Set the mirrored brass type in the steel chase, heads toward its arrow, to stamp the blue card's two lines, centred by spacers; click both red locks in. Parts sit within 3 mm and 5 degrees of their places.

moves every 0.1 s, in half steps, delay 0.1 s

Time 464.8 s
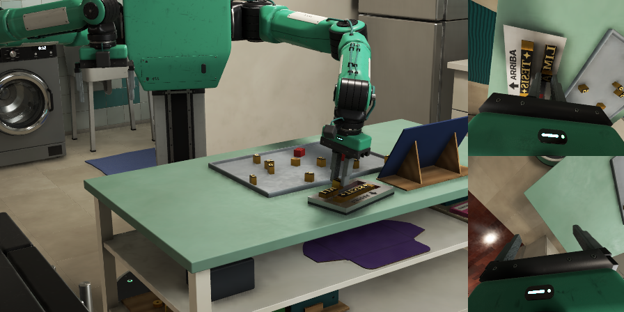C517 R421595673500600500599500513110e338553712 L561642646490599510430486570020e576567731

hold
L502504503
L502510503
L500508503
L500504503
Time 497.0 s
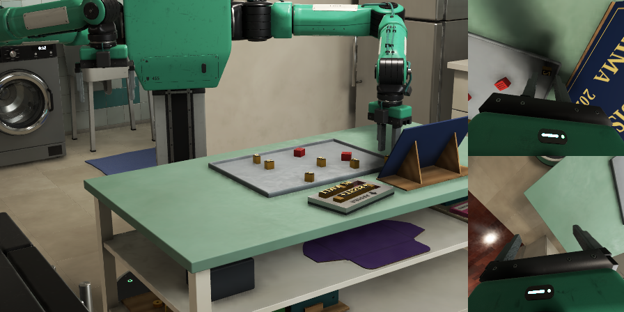C517 R421595673500600500599500513110e338552712 L602643707500600500564500423034e615562796

L497514502
L500506503
L500500503
hold
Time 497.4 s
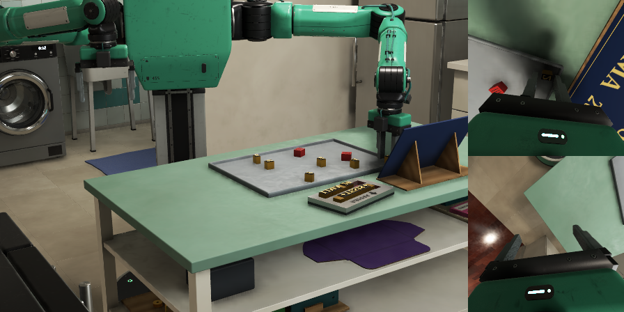C517 R421595673499600500599500513110e338552712 L602647707500600500564500423034e615563795

hold
L498496501500500500466
hold
hold
hold
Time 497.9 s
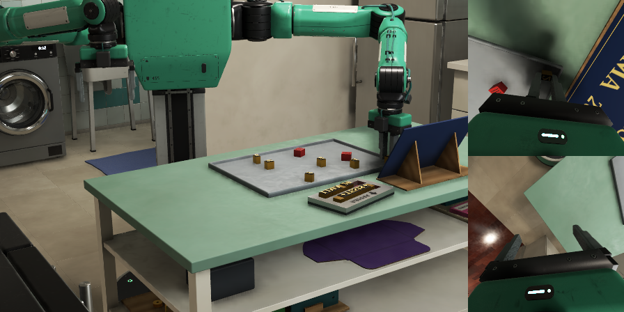C517 R421595673499600500599501513110e338552712 L602647707500600500564500423020e615563795

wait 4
L497484502
L497458502
L493432493500484500500
L485414479499458498500
